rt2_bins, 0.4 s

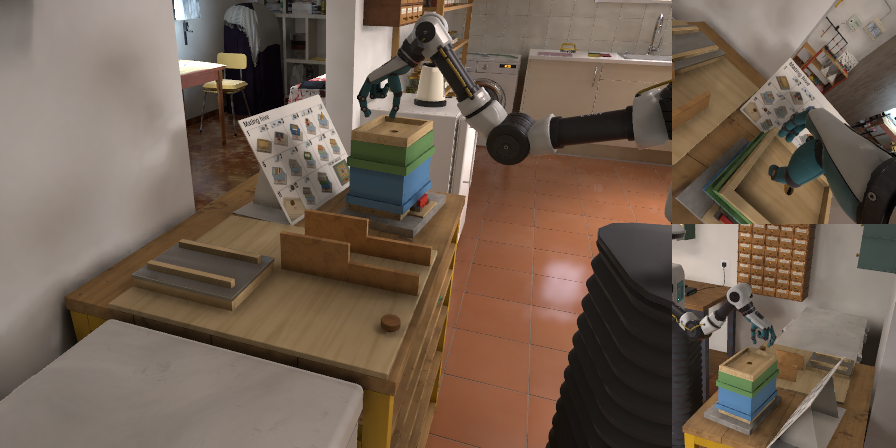R 603 -443 295, 1 -2 -100, 100 -9 1, 46, tips 15 16 125, 24 78 125, 6 78 125, -10 40 67, -21 39 60. Base. Camera 521 831 572, 13 -90 -42, -99 -15 1

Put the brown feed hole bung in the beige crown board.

0 130 134 129 127 128 128 133 128 128 128 128 128 128 128 128 128 128 128 128 128 128 128 138 193 161
